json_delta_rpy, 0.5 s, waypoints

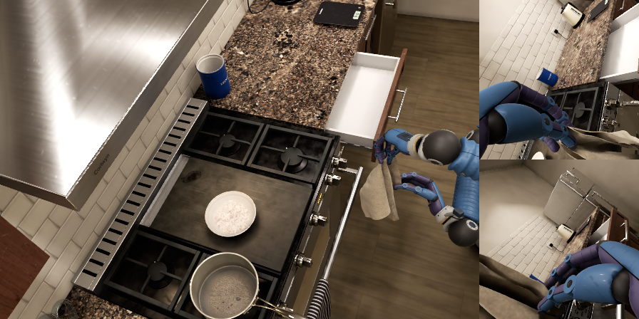R 852 -62 1046, 76 -62 20, -63 -77 0, 11, tips 15 29 144, 23 55 142, 6 54 142, -11 55 138. L 896 -74 1197, 21 -18 -96, -8 98 -20, 0, tips 14 -37 144, 22 -51 143, 6 -52 143, -10 -44 138. Camera 1418 565 2310, -9 -61 -79, -92 36 -17

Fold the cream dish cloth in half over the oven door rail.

{"right": {"position": {"x": 0.1, "y": 0.0, "z": -0.1}, "grip": 0.00, "thumb": {"thumb_x": -0.8, "thumb_y": 9.7, "thumb_z": -1.8}, "index": {"index_x": 0.1, "index_y": -9.8, "index_z": 0.1}, "middle": {"middle_x": 0.0, "middle_y": -9.8, "middle_z": 0.1}, "ring": {"ring_x": 0.0, "ring_y": -10.9, "ring_z": 0.1}}, "left": {"position": {"x": 0.1, "y": 0.2, "z": 0.1}, "thumb": {"thumb_x": 3.2, "thumb_y": -26.5, "thumb_z": -4.9}, "index": {"index_x": -2.9, "index_y": 15.8, "index_z": -7.2}, "middle": {"middle_x": -0.5, "middle_y": 11.0, "middle_z": -5.2}, "ring": {"ring_x": 0.0, "ring_y": -0.7, "ring_z": 0.0}}}
